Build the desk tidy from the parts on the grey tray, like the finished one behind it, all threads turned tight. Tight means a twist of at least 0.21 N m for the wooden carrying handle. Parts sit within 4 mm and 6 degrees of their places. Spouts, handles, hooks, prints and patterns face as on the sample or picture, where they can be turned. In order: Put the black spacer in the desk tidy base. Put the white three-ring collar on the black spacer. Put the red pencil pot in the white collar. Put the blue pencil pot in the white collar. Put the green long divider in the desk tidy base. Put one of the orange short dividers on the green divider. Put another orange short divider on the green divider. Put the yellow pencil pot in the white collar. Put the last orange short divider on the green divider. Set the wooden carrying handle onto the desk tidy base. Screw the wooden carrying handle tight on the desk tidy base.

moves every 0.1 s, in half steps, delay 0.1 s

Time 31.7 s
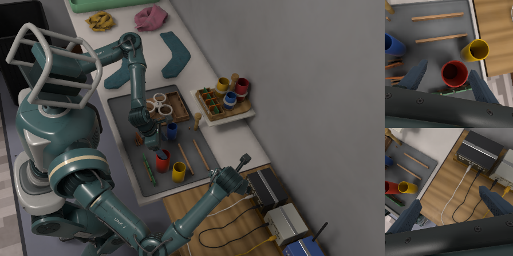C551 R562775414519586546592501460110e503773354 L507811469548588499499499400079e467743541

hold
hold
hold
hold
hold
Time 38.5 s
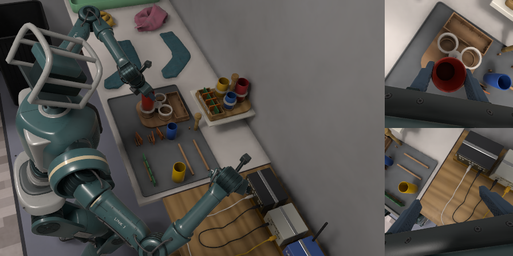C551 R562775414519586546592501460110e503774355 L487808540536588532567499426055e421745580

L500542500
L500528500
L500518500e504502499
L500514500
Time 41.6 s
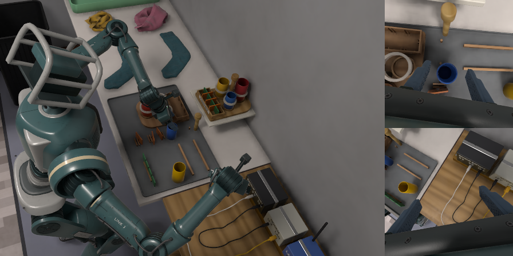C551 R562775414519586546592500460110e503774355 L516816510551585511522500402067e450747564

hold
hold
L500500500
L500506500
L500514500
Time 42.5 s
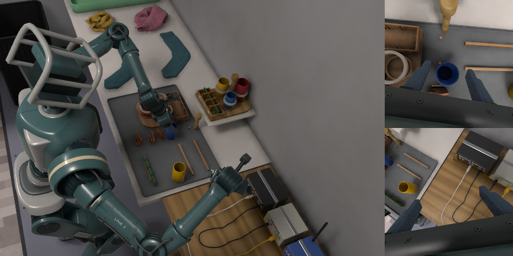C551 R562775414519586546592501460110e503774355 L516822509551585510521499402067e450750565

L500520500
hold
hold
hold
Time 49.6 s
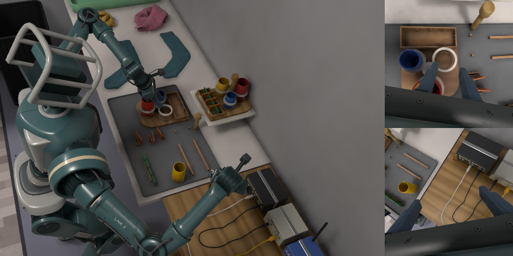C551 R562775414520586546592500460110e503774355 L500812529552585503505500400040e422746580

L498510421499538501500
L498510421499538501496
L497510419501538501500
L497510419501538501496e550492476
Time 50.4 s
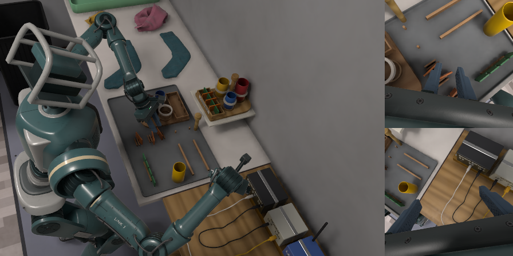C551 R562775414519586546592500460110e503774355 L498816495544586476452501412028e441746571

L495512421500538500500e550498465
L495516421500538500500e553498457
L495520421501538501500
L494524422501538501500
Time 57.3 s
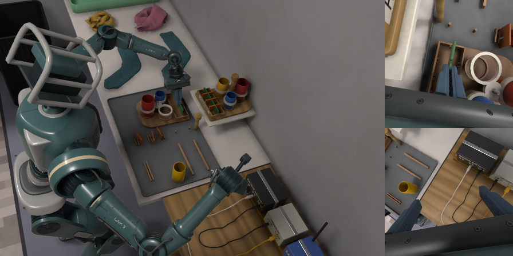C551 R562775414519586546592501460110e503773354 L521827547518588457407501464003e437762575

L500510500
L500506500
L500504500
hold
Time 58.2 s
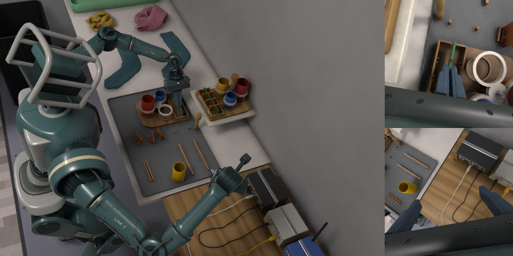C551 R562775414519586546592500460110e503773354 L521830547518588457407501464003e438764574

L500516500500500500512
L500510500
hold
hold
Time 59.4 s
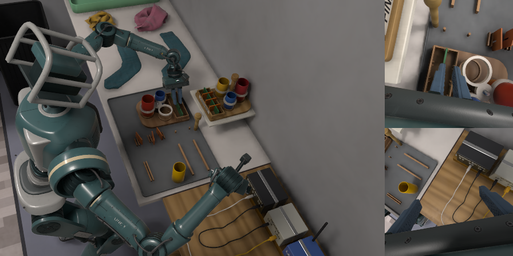C551 R562775414519586546592501460110e503773354 L517821541518588457406502465015e434758576

L443502416500508500500
L443504413500508500500
L443504413499508501500
L443508416499508501500
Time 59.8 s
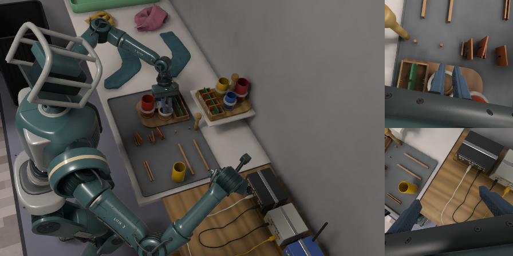C551 R562775414519586546592501460110e503773354 L505821523516588456405502470015e429756579

L446520422500508500500e501494499
L451528427500506500500
L462526444499504501500
L475520463
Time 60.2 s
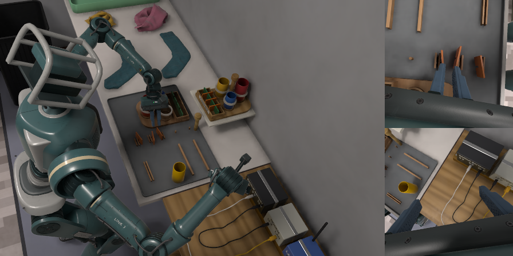C551 R562775414519586546592501460110e503774355 L496825509514588455403502474015e430756578

L487512481500502500500
hold
hold
hold
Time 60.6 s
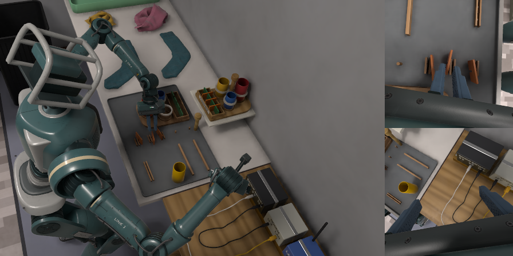C551 R562775414519586546592500460110e503774355 L493827506513588455403502475015e431757578

hold
L501514501
L501528501
L500536500
L500532500
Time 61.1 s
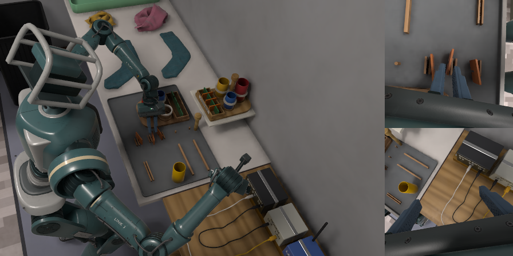C551 R562775414519586546592501460110e503774355 L493832506513588455403502475015e432759577

L499520499
hold
L500500500
L500498500500502500495
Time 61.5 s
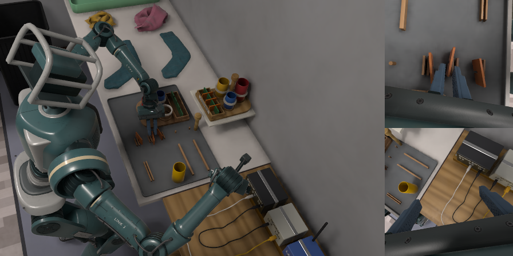C551 R562775414519586546592501460110e503774355 L493834506513588455403502475015e432760577

hold
L501500501500500500496
L500500500500500500497
L500500500500500500497
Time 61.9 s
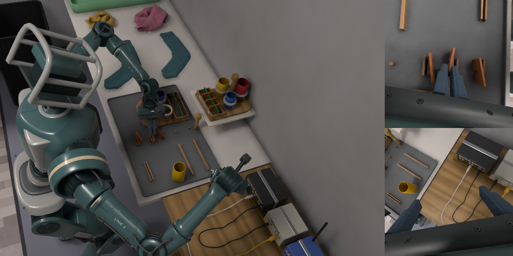C551 R562775414519586546592501460110e503774355 L493834506513588455403502476004e432760577

hold
hold
L500500500500500500497
hold
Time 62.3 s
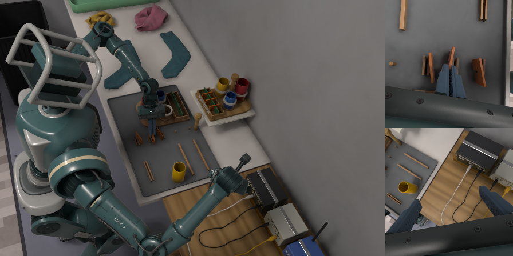C551 R562775414519586546592501460110e503774355 L493834506513588455403502476003e432760577

hold
L501484501500498500504
L501464504500494500500
L508440514500484500500
L514428526499472501500
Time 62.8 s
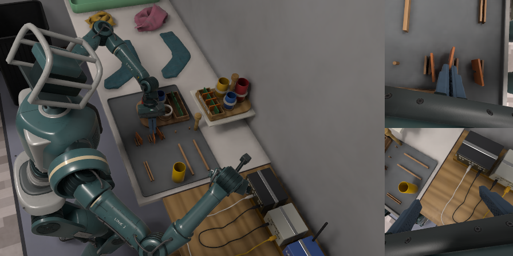C551 R562775414519586546592501460110e503774355 L494831506514588455403502474003e431759578

L519434531499464501500
L518450533500462500500e472468508
L518470533500462500500e482478504
L518484533500464500500e484486504
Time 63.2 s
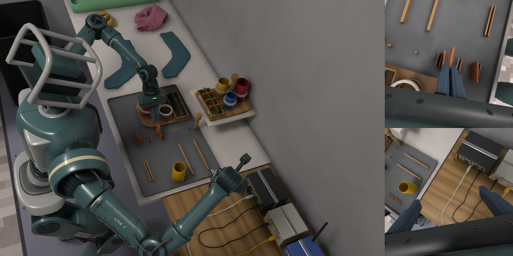C551 R562775414519586546592501460110e503774355 L498817513525588459414502450003e424751580

L519496534500464500500e489492503
L519500534500462500500e489492503
L519498534500462500500
L517498534501462499500
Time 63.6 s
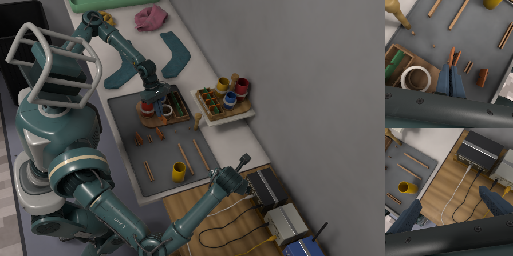C551 R562775414519586546592500460110e503773354 L501816519534588466428501431003e422750581

L518498536501462499500
L518496536500462500500
L518496536500462500500
L515498536500462500500
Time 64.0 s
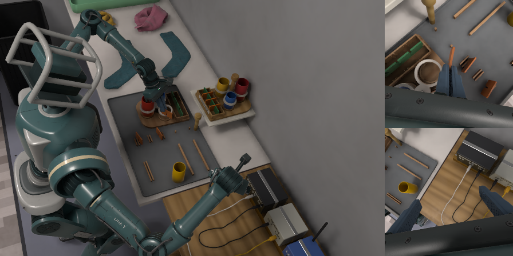C551 R562775414519586546592501460110e503773354 L505815528543588477452501412003e421749581

L515500536500462500500
L517498537500462500500
L517498534500462500500e507490496
L517498534500462500500
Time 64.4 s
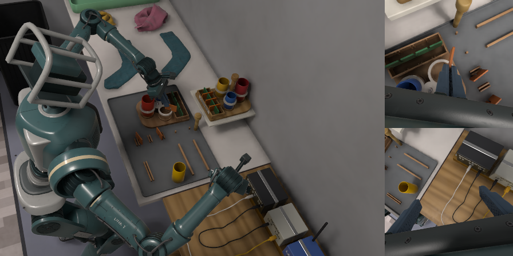C551 R562775414519586546592500460110e503773354 L508814534547587488474500403003e421748581

L515498536501462501500
L515498536501462501500
L515504536500462500500
L515510536500462500500
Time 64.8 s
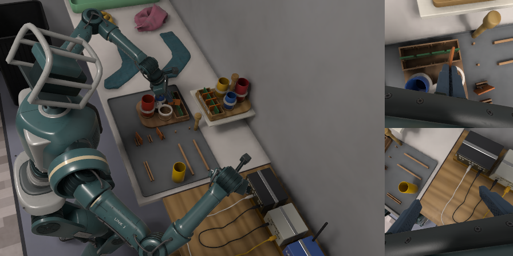C551 R562775414519586546592500460110e503774355 L512814542548588503505500400003e424747580

L514518534500464500500
L512522533500466500500
L510524527500472500500
L507518518500482500500
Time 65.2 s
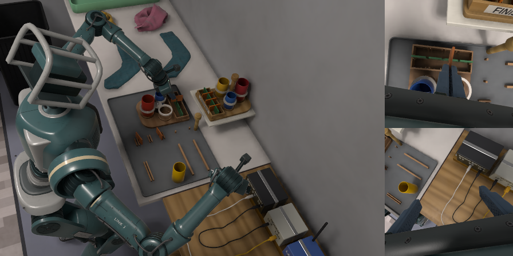C551 R562775414519586546592500460110e503774355 L515818549546588514530500405003e428749578

L503510509500492500500
hold
hold
hold
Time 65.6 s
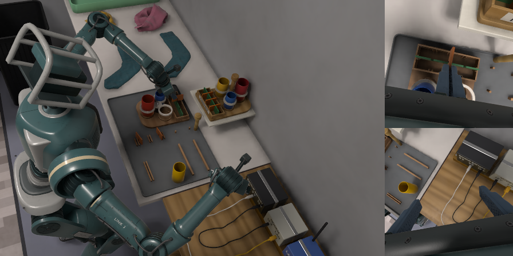C551 R562775414519586546592501460110e503774355 L515820551545588516535500406003e428750578

hold
L499506499
L499516499e504500499
L500524500
L501526501
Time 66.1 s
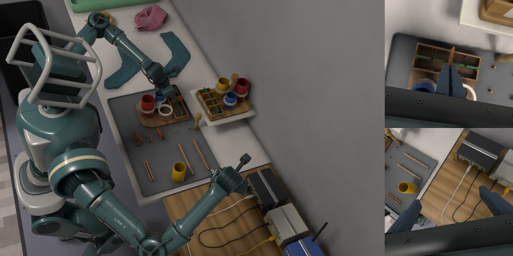C551 R562775414519586546592501460110e503774355 L515822551545588516535499406003e429750578

L500524500
L499518499
L500512500
L500508500
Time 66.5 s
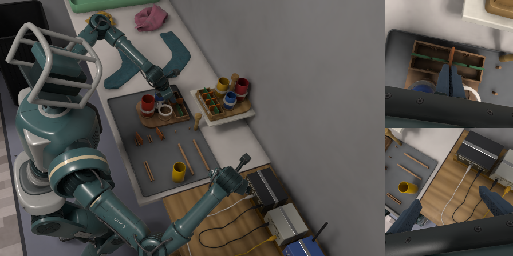C551 R562775414519586546592501460110e503773354 L515826551545588516535499406003e430752578

L500506500
hold
hold
hold
L500508500
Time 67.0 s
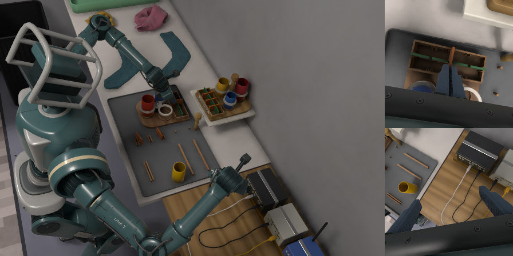C551 R562775414519586546592500460110e503773354 L515827551545588516535499406003e430752578

L500518500
L500520500
L500516500500500500512
hold
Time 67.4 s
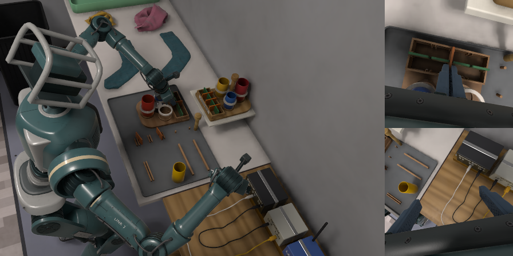C551 R562775414519586546592500460110e503773354 L515830551545588516535499406003e430754578

L500504500
hold
hold
hold
L500482500
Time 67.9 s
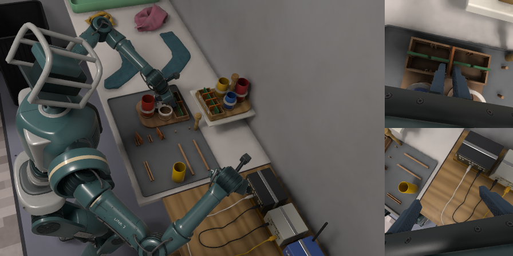C551 R562775414519586546592501460110e503773354 L515831551545588516535499406015e431754578

L500462497500502500511
L496444487500512500500e486468503
L492440477499522501500
L489456469500532503500
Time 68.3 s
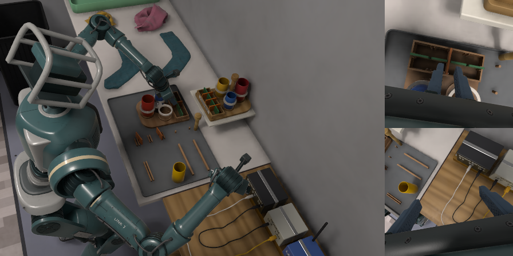C551 R562775414519586546592501460110e503773354 L515825550545588515532499405026e429751578

L488482465500536503500
L488496462499538504500
L488498462499538504500
L485498462500538503500
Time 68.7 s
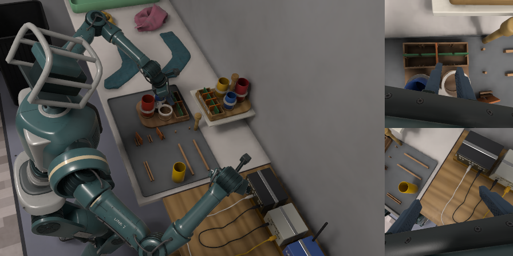C551 R562775414519586546592501460110e503773354 L512819542545589502505500400026e426748579

L485500462500538503500
L486500463501538504500
L486500463501538504500e501490499
L483500463501538504500
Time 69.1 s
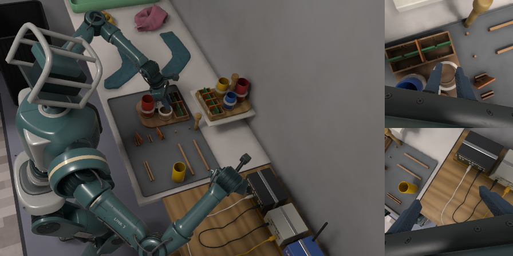C551 R562775414519586546592500460110e503773354 L509819534542590491477501403026e426748579

L483498463501538504500
L483498463501538504500
L485500464500538503500
L485506464501538504500
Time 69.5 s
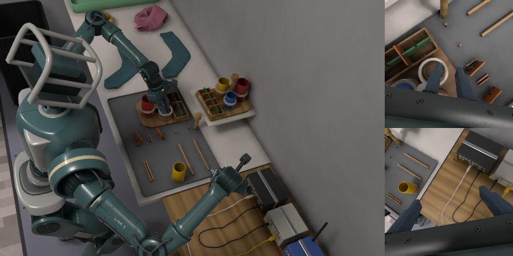C551 R562775414519586546592501460110e503774355 L506818526536592481452501412026e427748579

L483510463503538503500
L483518463503538503500
L483524466503538503500
L483530466503538503500e524508490
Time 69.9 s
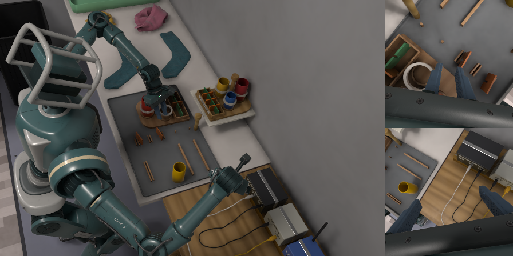C551 R562775414519586546592501460110e503774355 L503820520529592475432502427026e429749578

L485530467503536503500
L488526476501528501500
L493518484500518500500
L497508491500508500500
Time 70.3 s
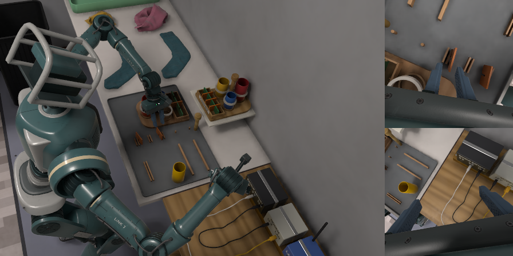C551 R562775414519586546592501460110e503773354 L499827513520594471416502446026e434751576

L499502496
hold
L499500501500500500500
L500502500
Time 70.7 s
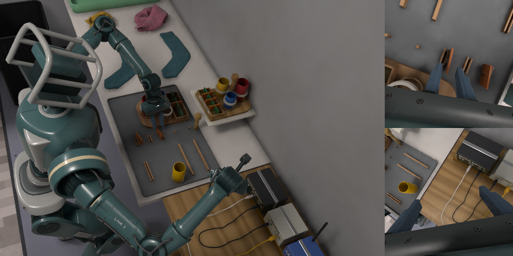C551 R562775414519586546592501460110e503773354 L499828512519594470414502449026e435752576

L500514500
L500526500
L500532500
L500530500
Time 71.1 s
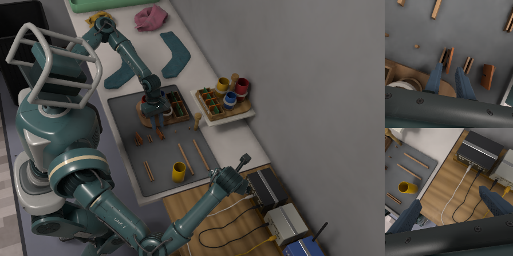C551 R562775414519586546592501460110e503773354 L499830512519594470414501449026e435753575

L499520501
hold
hold
L500500500500500500494
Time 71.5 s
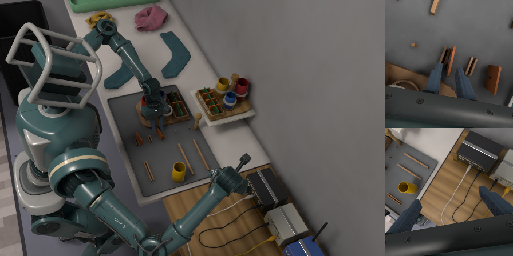C551 R562775414519586546592500460110e503773354 L499834512519594470414502449026e436755575

hold
L500500500500500500494
hold
L500500500500500500494
